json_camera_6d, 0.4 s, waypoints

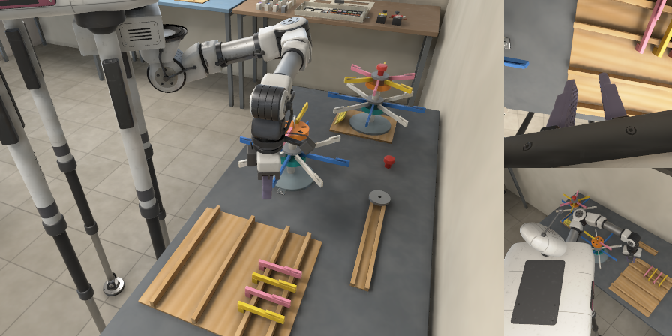R 34 48 872, 0 79 62, 2 62 -79, 28. Base. Camera 1538, -1 -79 -61
{"arm": {"position": [0.034, 0.048, 0.872], "rotation": [1.000, -0.016, 0.017, 0.024, 0.617, -0.787], "gripper": 0.028}, "base": [0.000, 0.000, 0.000]}

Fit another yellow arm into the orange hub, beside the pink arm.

{"arm": {"position": [0.011, 0.206, 0.823], "rotation": [0.941, 0.205, -0.269, -0.338, 0.579, -0.742], "gripper": 0.028}, "base": [0.000, 0.000, 0.000]}
